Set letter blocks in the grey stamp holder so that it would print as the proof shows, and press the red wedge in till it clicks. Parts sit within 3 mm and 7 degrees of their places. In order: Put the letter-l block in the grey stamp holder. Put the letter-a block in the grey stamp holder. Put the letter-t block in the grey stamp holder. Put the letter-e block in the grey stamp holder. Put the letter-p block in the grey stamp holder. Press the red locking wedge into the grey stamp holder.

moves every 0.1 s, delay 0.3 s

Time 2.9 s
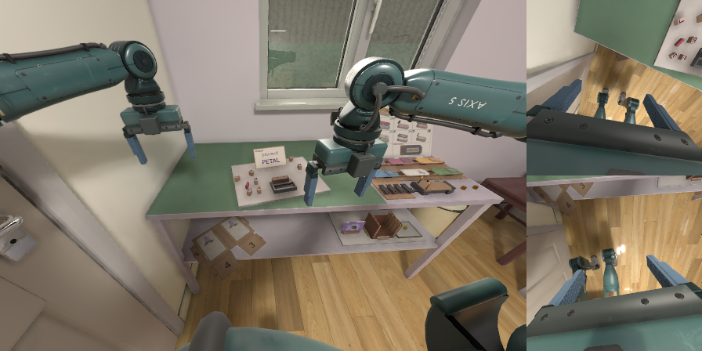C536 R535564320499600501597501523110e607521299 L437559353500600500598500522110e404516286

hold
B502499499
B506495495
B512489490
B518484486
B524480482
B529475478
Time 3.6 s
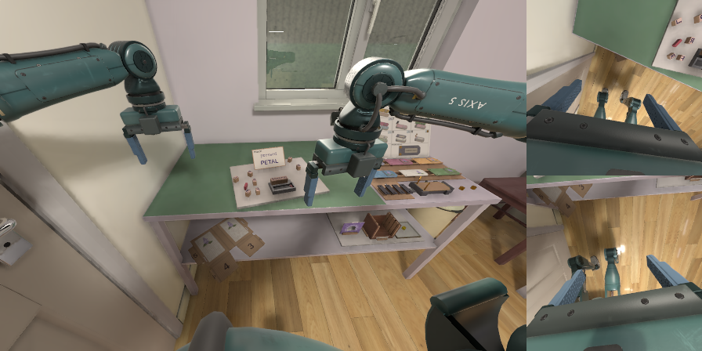C536 R535563321499600501597501522110e607521299 L437559353500600500598500522110e404516286

B533471474
B536468471
B539466469
B541464468
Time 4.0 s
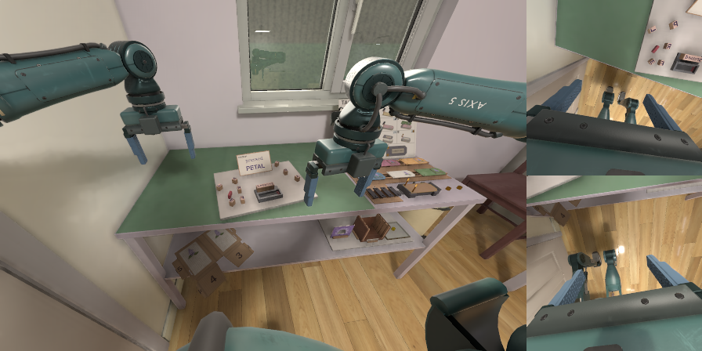C536 R535563321499600501597501522110e607521299 L437559353500600500598500522110e404516286

B542463467
B542462467
B541463467
B539465468
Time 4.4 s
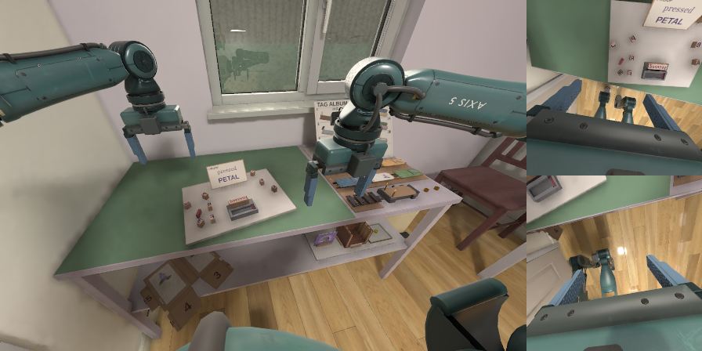C536 R535564320499600501597501522110e607521299 L437559353500600500598500522110e404516285

B537467470
B535469473
B531473476
B526478479
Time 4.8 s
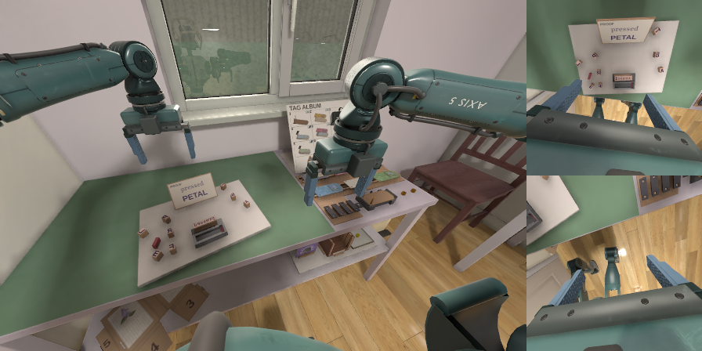C536 R535564320499600500597501522110e607521299 L437559353500600500598500522110e404516286

B521482483
B515487488
B509492493
hold
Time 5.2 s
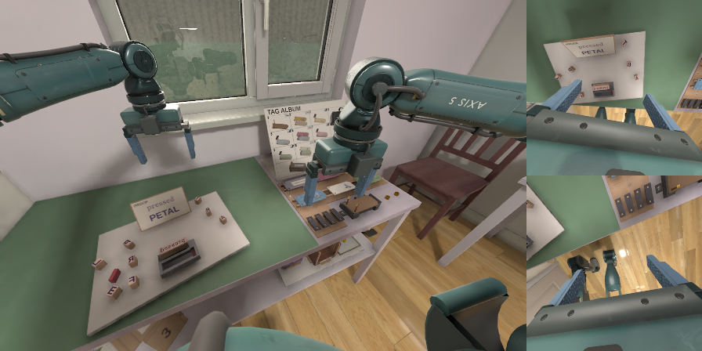C536 R535564320499600500597501523110e606521298 L437559353500600500598500522110e403516284

hold
hold
hold
hold
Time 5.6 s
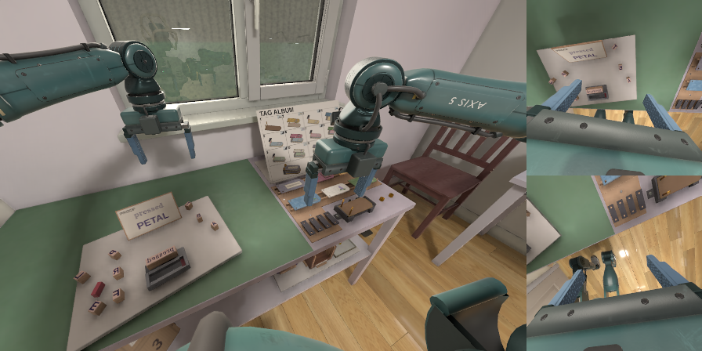C536 R535563321499600501597501522110e607521299 L437559353500600500598500522110e404516286

hold
hold
L497503497500504500460
L493506493500509500460
L486511488500515500460
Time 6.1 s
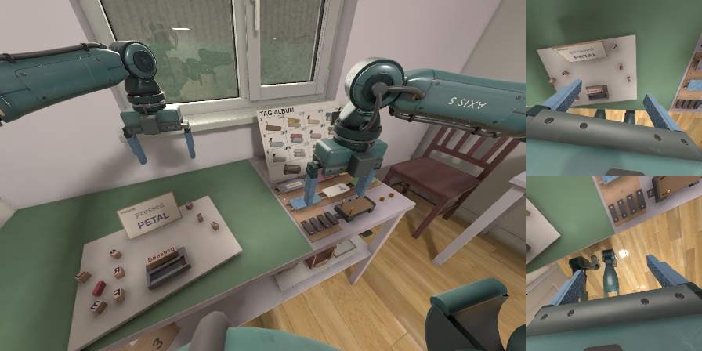C536 R535564320499600501597501523110e607521299 L437559353500600500598500522110e404516286

L481516483500522500460
L476520478500528500460
L472523475500532500460
L471524474499534500460e469512473
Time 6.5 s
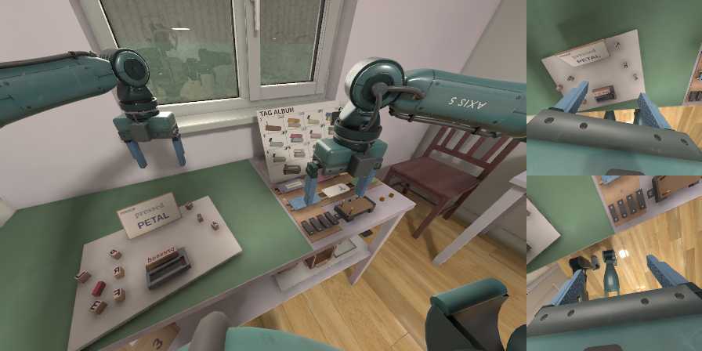C536 R535564320499600501597501523110e607521299 L431564348500600500600500500079e396519281

L471525473499535500467e472511473
L472525473499535500500
L471524474500534500500
L471524474500534500500
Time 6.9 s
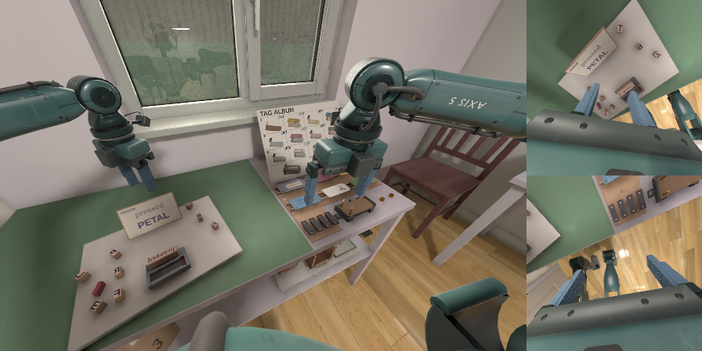C536 R535564320499600500597501523110e607521299 L419574336500600500587500451043e382524270

L471524473500534500500
L471524473499535500500
L471524474499535500500e485511468
L472525474500534500500e488508470
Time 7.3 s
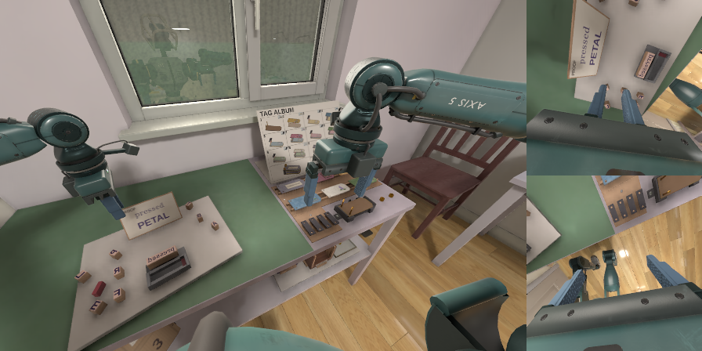C536 R535564320499600500597501522110e607521299 L406585325500600501551501414028e372532257

L473525475500533500500
L476524478500530500500
L479523481500526500500
L483522485500518500500
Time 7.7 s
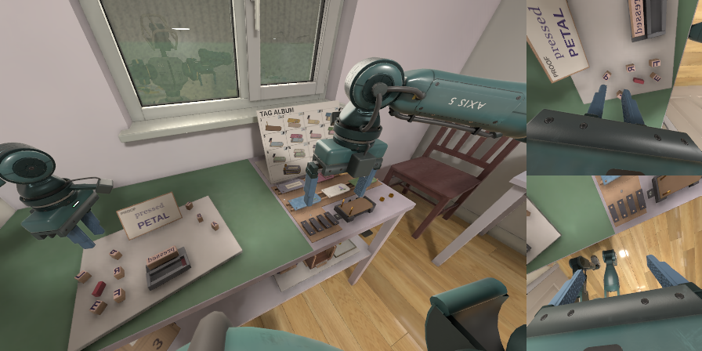C536 R535564321499600501597501523110e607521299 L393596314500600500501500400028e366536243

L487520488500510500500
L493516493500505500500
L497511497
L498506499
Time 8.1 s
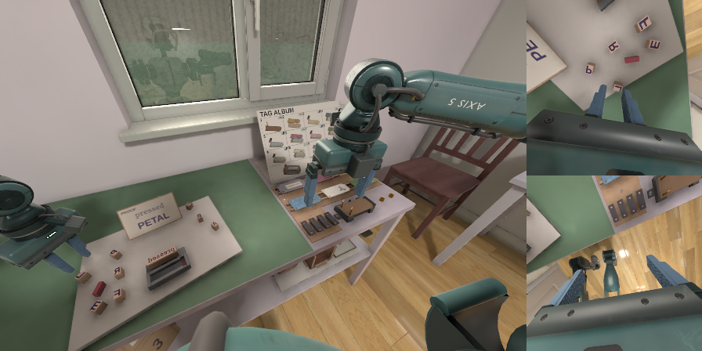C536 R535564321499600501597501522110e607521299 L385606307500600500473500404028e364540235

hold
L500500500
hold
hold
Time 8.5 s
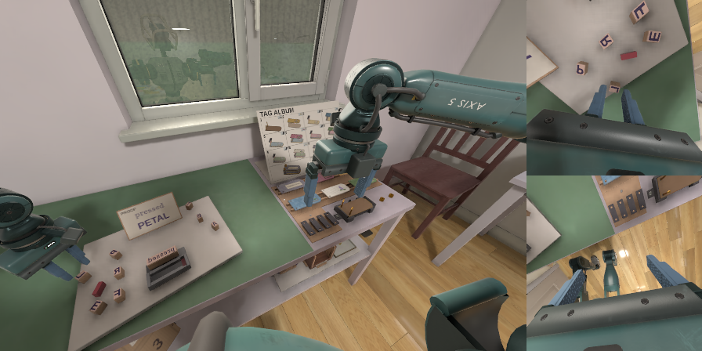C536 R535564321499600501597501522110e607521299 L384609306500600500472500404028e364541234

L496507500500501500500
L492514500499502500500
L494515500
L498512500500501500500
L500508500
L500504501
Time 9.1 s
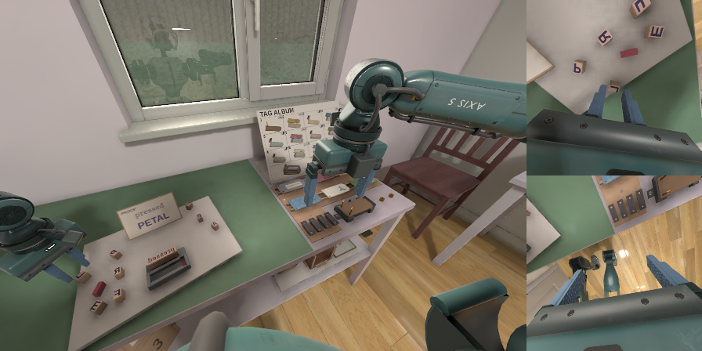C536 R535564320499600501597501523110e607521299 L382613306500600499470499405028e364542235

hold
L500501500
L500500500500500500472
hold
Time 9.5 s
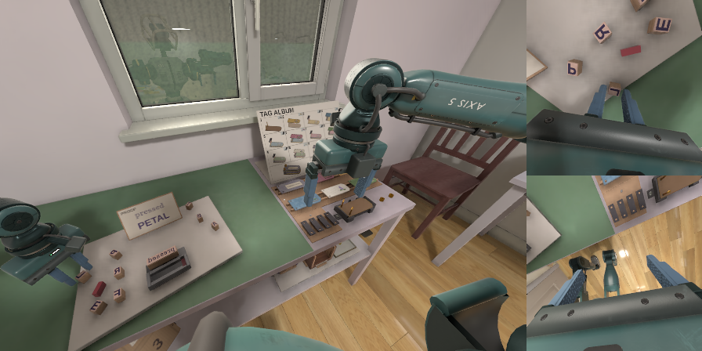C536 R535564320499600501597501523110e607521299 L382616306500600500469500405028e364543235

hold
hold
hold
hold
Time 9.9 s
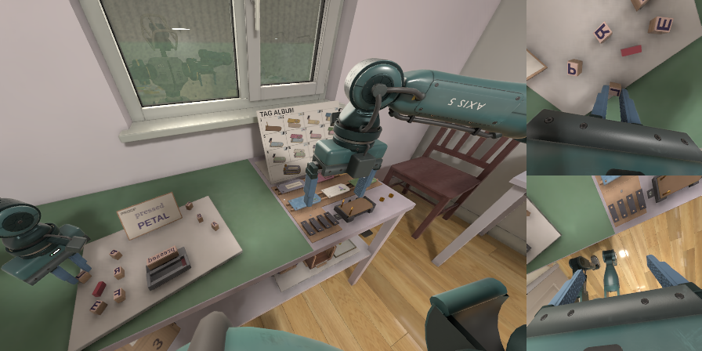C536 R535564320499600501597501523110e607521299 L382616306500600499470500405020e364543235

L501493500
L504486500501499500500
L514479500501493500500
L524475499500486500500
Re500501500 L537479499499477500500e502491510
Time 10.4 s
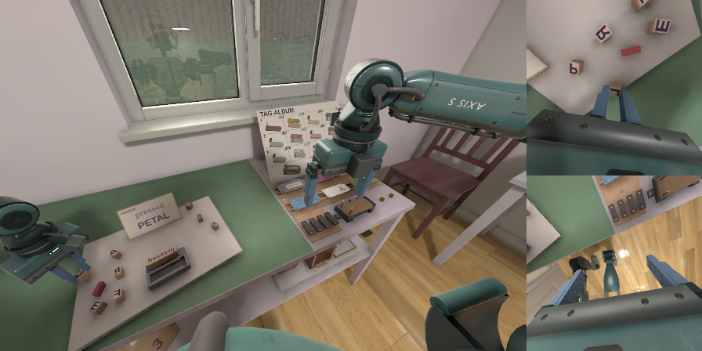C536 R535564321499600501597501522110e607521299 L384612306500600500471501404019e364542234

L547486500499470500500
L551493500500468500500
L550498499500468500500
L547501499500471500500
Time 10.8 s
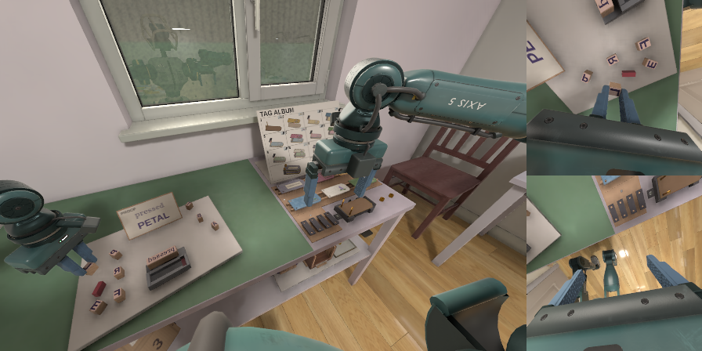C536 R535564320499600500597501523110e607521299 L401603306500600500508500400019e365539239

L542502500500474500500
L534503500500480500500e510498525
L527505499500486499500e508498518
L519506499500492499500
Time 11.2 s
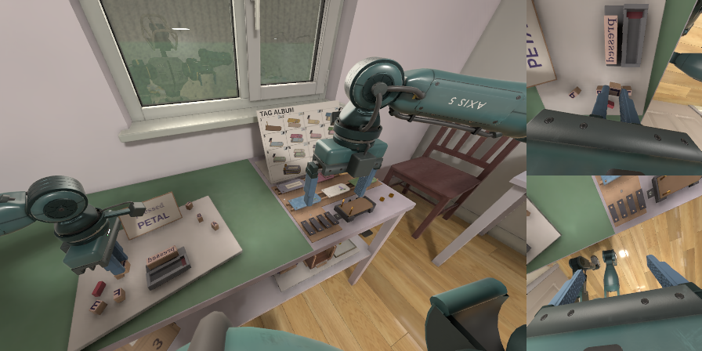C536 R535564321499600501597501523110e607521299 L421604305499600500548501412019e368539250

L510505500
L504502501
L501502500
hold
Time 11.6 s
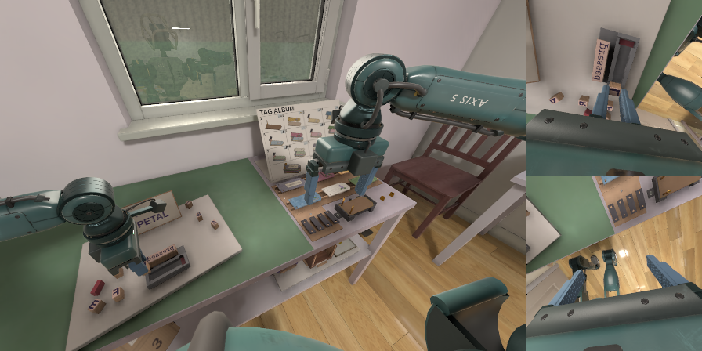C536 R535562320499600500597501523110e607520299 L427605305500600500556500417019e371537256

hold
L500500500
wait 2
L502501500
L504502500
L504504500
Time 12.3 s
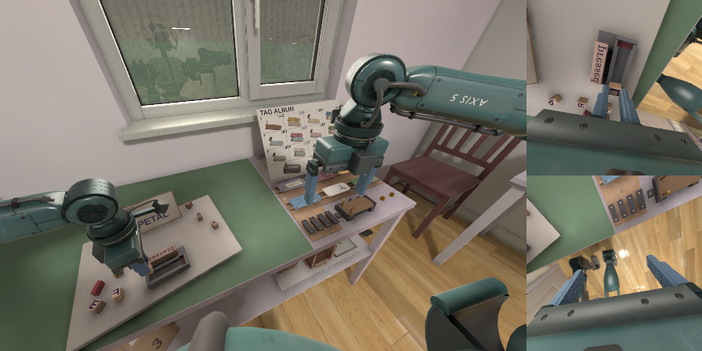C536 R535562320499600501597501523110e607520299 L428605305500600500556500417019e371538257

L501506500
L500509500
L500511500
L500510500
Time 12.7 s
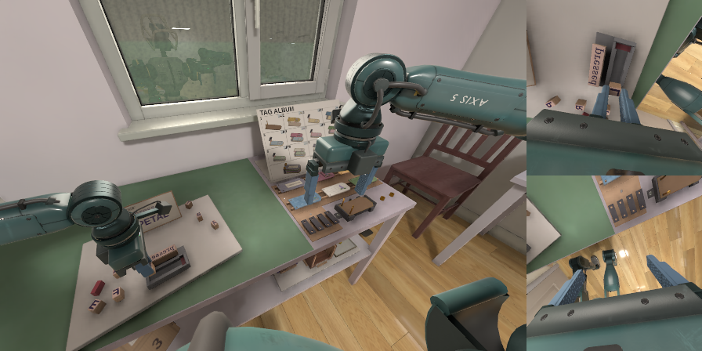C536 R535562320499600501597501523110e607520299 L429607305500600500556500417019e372538258

L500509500
L500507499
L499505499
L498503499
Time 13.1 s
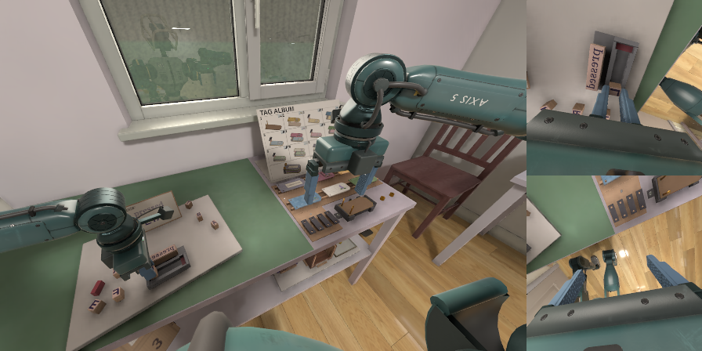C536 R535562320499600501597501522110e607520299 L429611305500600500556500417019e372540258

L498502499
L498502499
hold
hold
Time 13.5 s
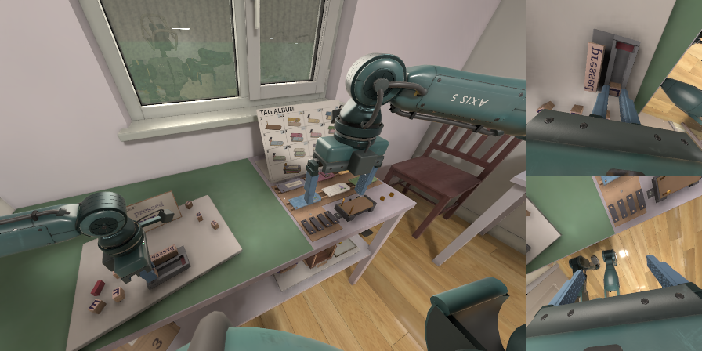C536 R535562321499600501597501523110e607520299 L429613305500600500556500417019e371541258

L500500500500500500500
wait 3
L500500500500500500510
L500500500500500500508
hold
hold
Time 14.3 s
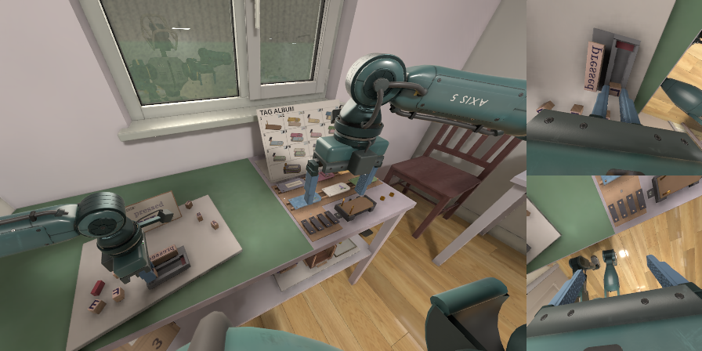C536 R535562320499600501597501522110e607520299 L429612305500600500556500417019e371541257

hold
hold
L501496502
L503491505
L510488515500499501500
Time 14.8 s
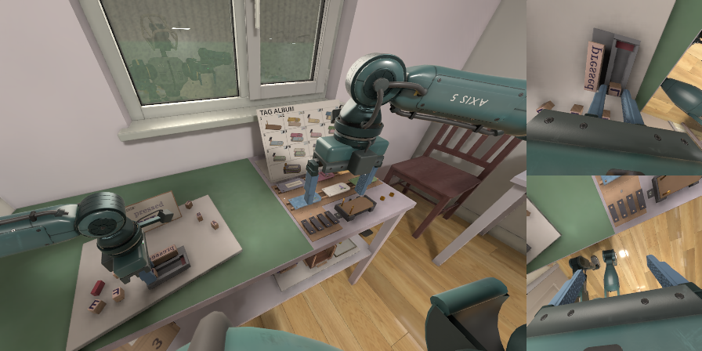C536 R535562320499600501597501523110e607520299 L429612305500600500556500417027e371541257

L519489526499497501500
L527492537500494500500
L531495543500491500500
L533498545500490500500e537498541
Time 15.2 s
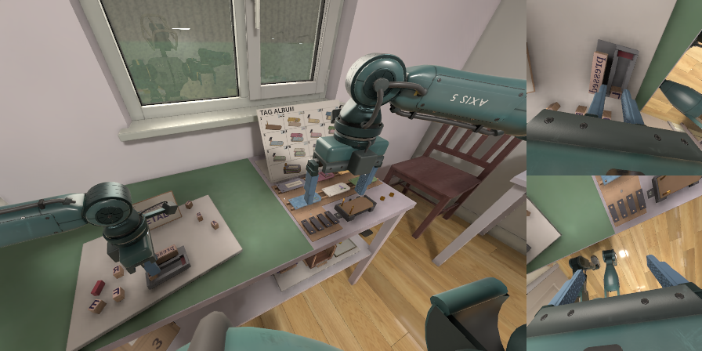C536 R535562320499600501597501523110e607520299 L433608311499600500558500418027e376539265

L533500544500491500500
L529502540501492500500
L525504535501493500500
L520506528501494500500
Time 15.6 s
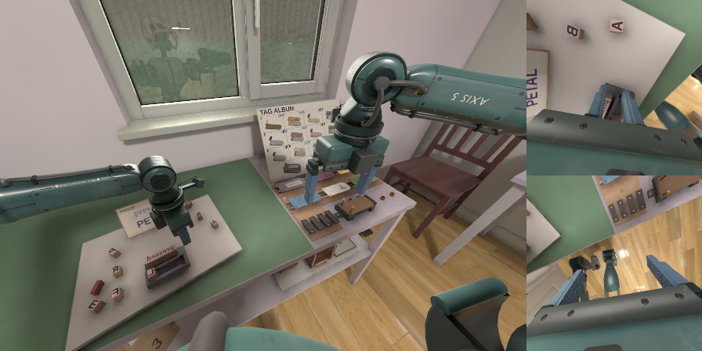C536 R535561320499600501597501522110e607520299 L449606332499600499569500428027e391538282

L515507521501496500500
L509508513
L504508506
L501505502
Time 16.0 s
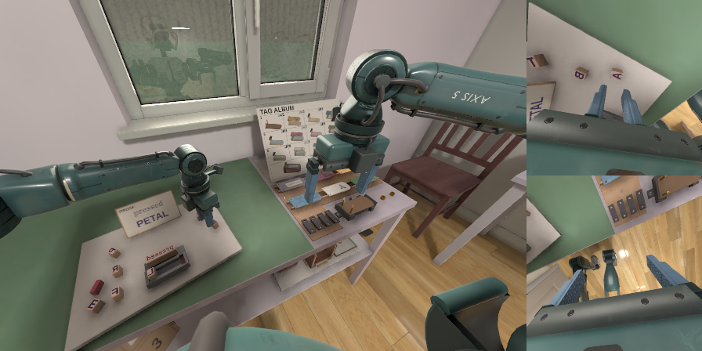C536 R535561320499600501597501523110e607520299 L457608343499600499575500433027e404541290

L500502501500500500500
hold
hold
hold
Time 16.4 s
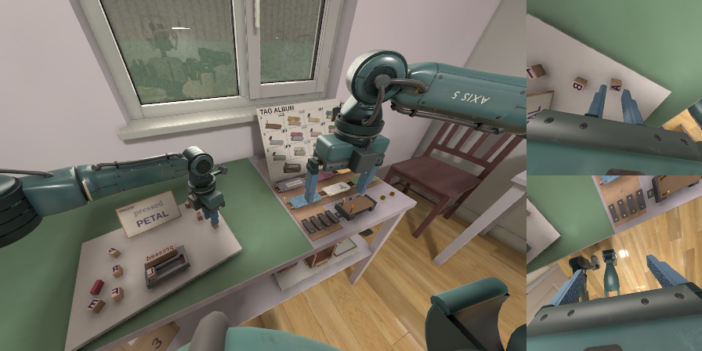C536 R535561320499600501597501523110e607520299 L458610344500600500575500433027e406543291

L503503502500499500500
L506507504501497499500
L505510503
L501511502
L500508501
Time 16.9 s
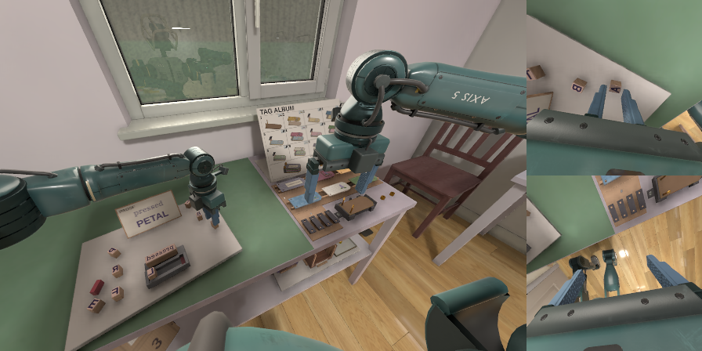C536 R535561320499600501597501522110e607520299 L460612345500600500576500435027e407544292

L500505500
hold
hold
L500500500500500500473
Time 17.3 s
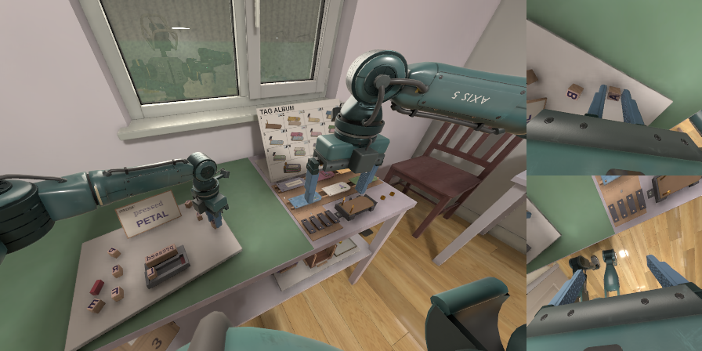C536 R535561320499600501597501522110e607520299 L460615346500600500576500435027e408546292

hold
hold
hold
hold
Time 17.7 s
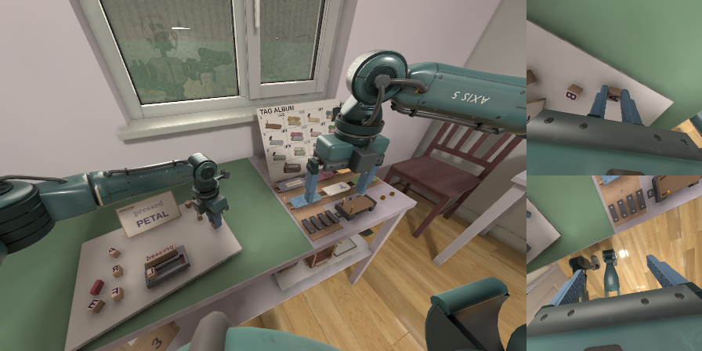C536 R535561320499600501597501523110e607520299 L460616346500600500576500435020e408546292

hold
L499494499
L498487497
L494479491500502500500e490485496
L489474482499504500500
L479478470499507500500
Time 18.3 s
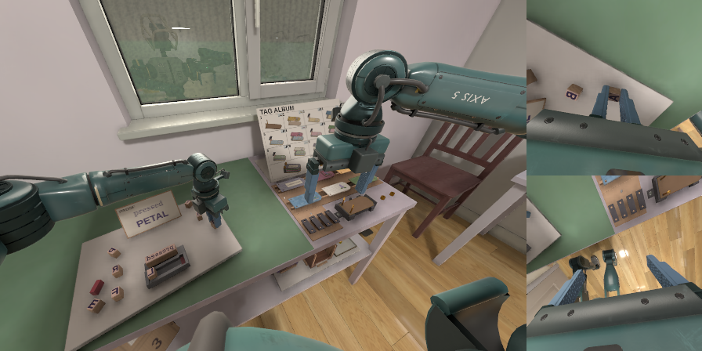C536 R535561320499600501597501523110e607520299 L460614345500600500576500435019e407544292

L472485459499509500500
L470492455500510500500
L470497455499511500500e464494467
L472501458499510501500
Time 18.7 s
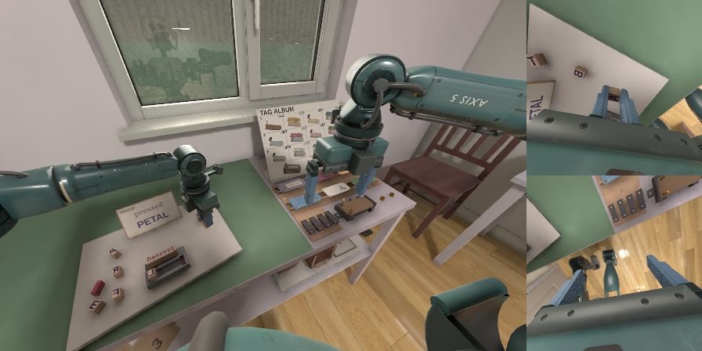C536 R535563320499600500597501523110e607521299 L453605335500600500571500429019e394539284

L476503464499508501500
L481504471499506500500
L486505478499504500500
L491506486
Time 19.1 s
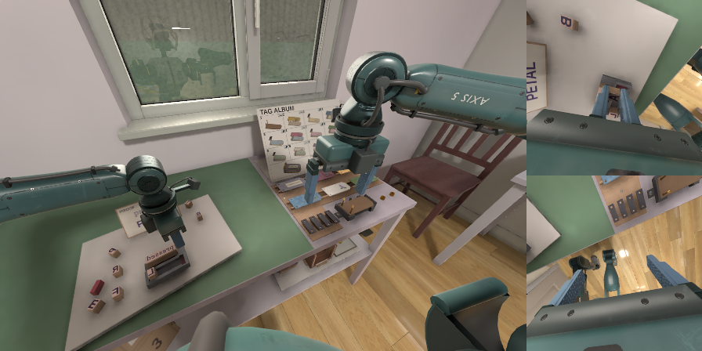C536 R535562320499600501597501522110e607520299 L440603317500600501560501420019e379537270

L494506492
hold
hold
hold
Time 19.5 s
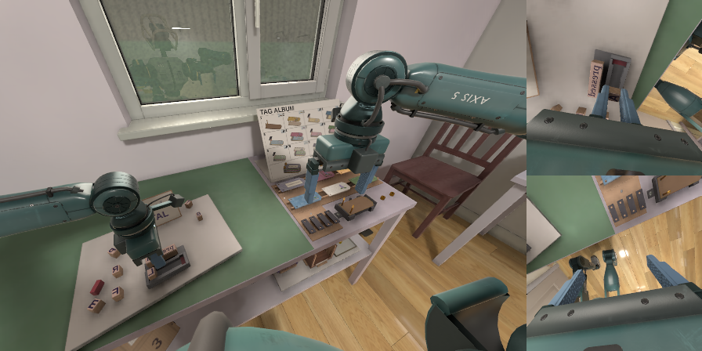C536 R535562320499600501597501523110e607520299 L434606308499600500555500417019e375538263

hold
L500500500
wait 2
L499504500
L499508501501500499500
L499510501
L500511500
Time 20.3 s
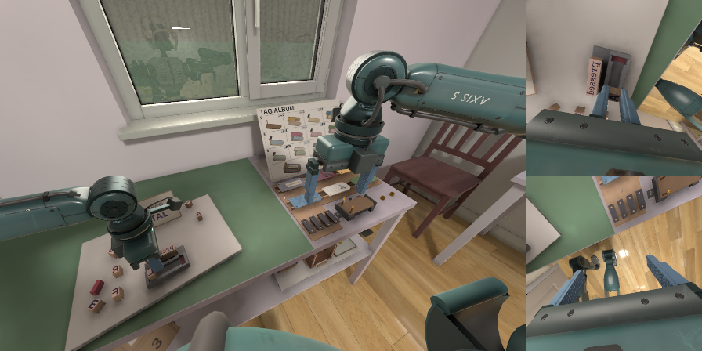C536 R535562320499600501597501523110e607520299 L434606308499600500556500417019e375539263

L500510500
L500508500
L500507500
L499506499
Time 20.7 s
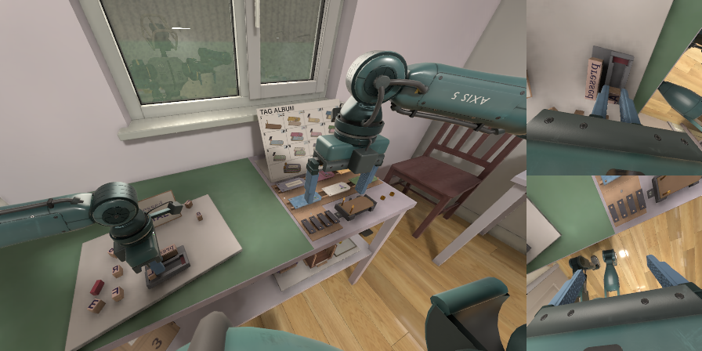C536 R535562320499600501597501523110e607520299 L434611308500600500556500417019e374541263

L498503498
L497501498
hold
L499501499
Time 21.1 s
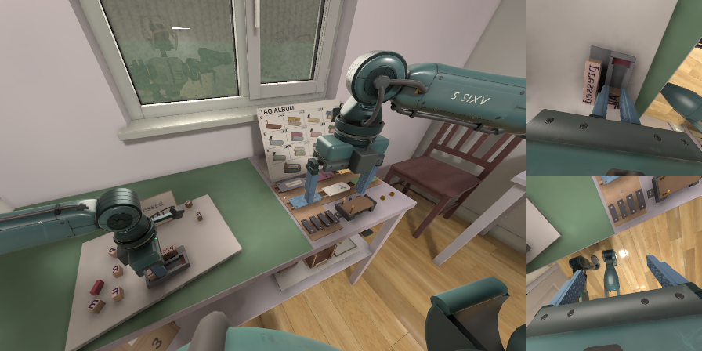C536 R535562320499600501597501523110e607520299 L433614308500600500556500417019e374542262

hold
hold
L499501499500499500510
L499501500500499500509
hold
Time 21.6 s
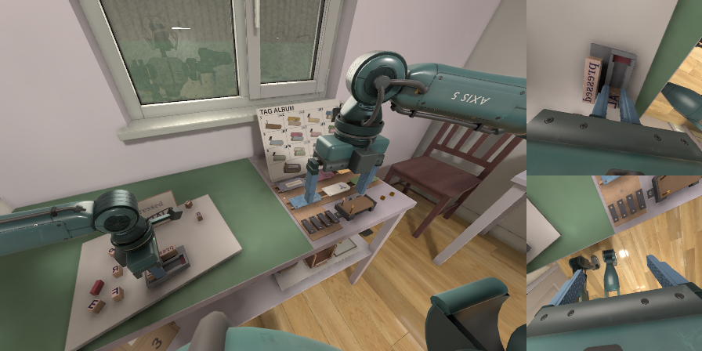C536 R535562320499600501597501523110e607520299 L433614307500600501556500417019e374542262

hold
L501500500
hold
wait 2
L500493500
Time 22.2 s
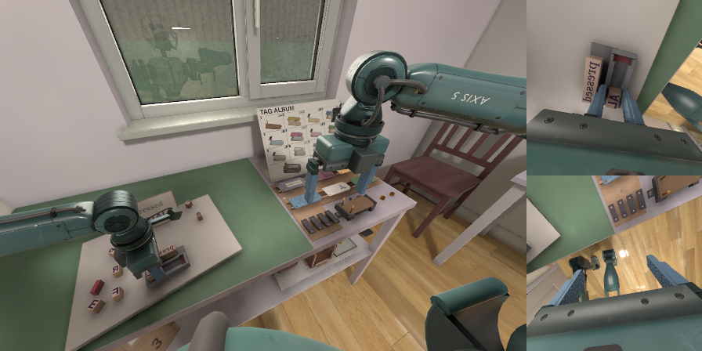C536 R535562320499600501597501523110e607520299 L433614307500600501556500417028e374542262

L500485503499501500500e500491501
L499481513499504500500e504489506
L499482526500509500500e507491512
Re501498499 L499489539500516500500e514495521
L498496549500523500500e519498526
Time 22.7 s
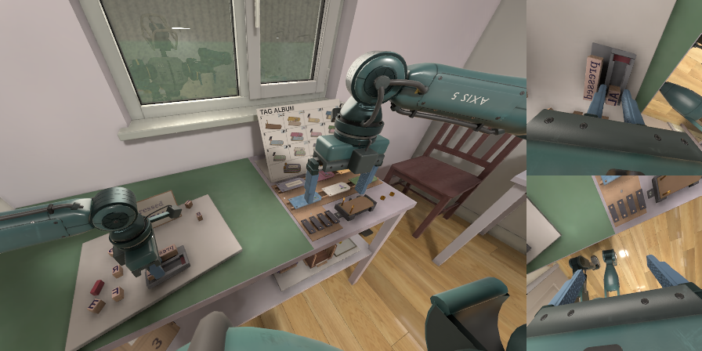C536 R535562321499600501597501523110e607520299 L432609310500600500554500416028e375540263

L498500555500526500500e525502531
L498499557501527500500e527503530
L498500557501527500500e532505532
L498501556501527501500e536506532
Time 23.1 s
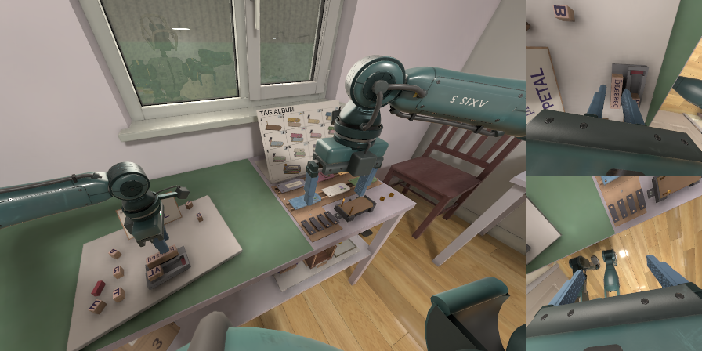C536 R535562320499600501597501522110e607520299 L432606327501600499530499405028e383539274

L498502552501525501500e538506528
L498503545501521500500e538506525
L498506537501516500500
L498508530501510501500
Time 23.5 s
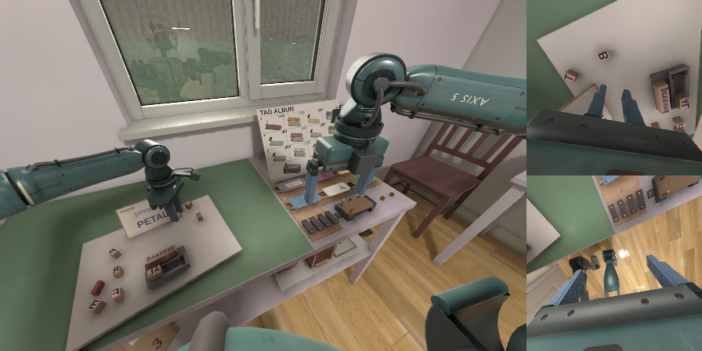C536 R535562320499600501597501523110e607520299 L432607354500600499486499401028e398541287

L499509519501505501500
L500508510
L499505504
hold
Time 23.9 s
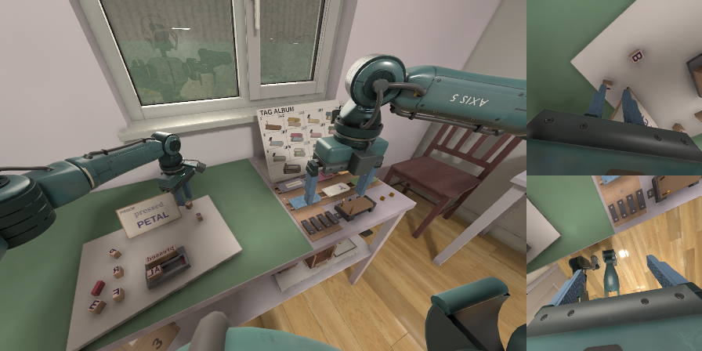C536 R535563320499600501597501522110e607520299 L431609366500600499470499405028e413545294

hold
hold
hold
L500505499
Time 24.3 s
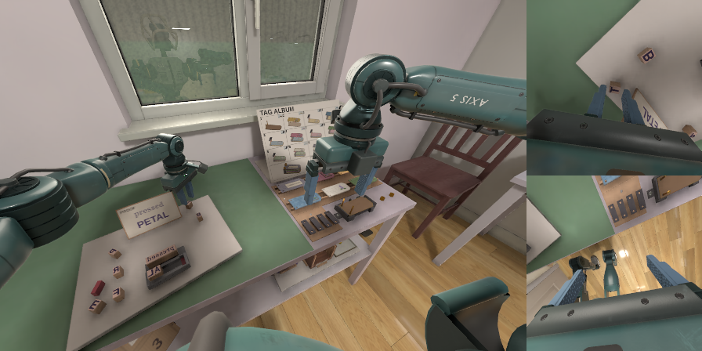C536 R535563320499600501597501523110e607520299 L431611368500600500469500405028e414546295

L501509499500499499500
L501512499
L500511500
L500508500
L500505500
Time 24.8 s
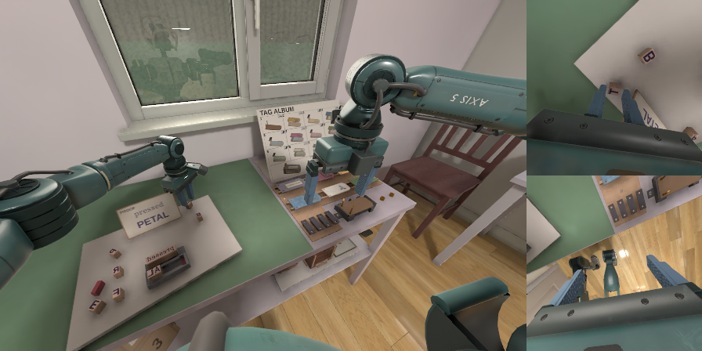C536 R535563320499600501597501522110e607520299 L431614367500600500470500405028e414548295

hold
hold
L500499500500500500471
hold
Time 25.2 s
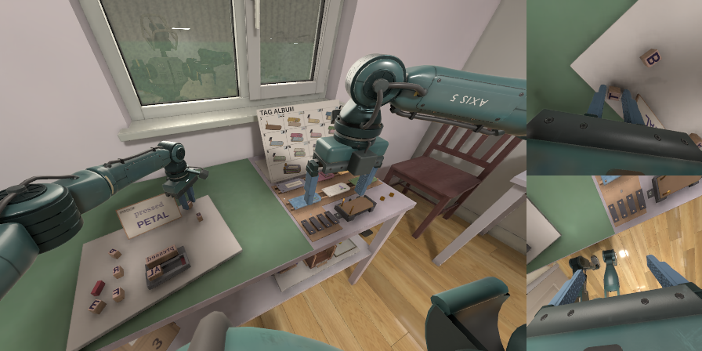C536 R535563320499600501597501522110e607520299 L431617367500600500470500405028e415549295

L500500500
hold
hold
hold
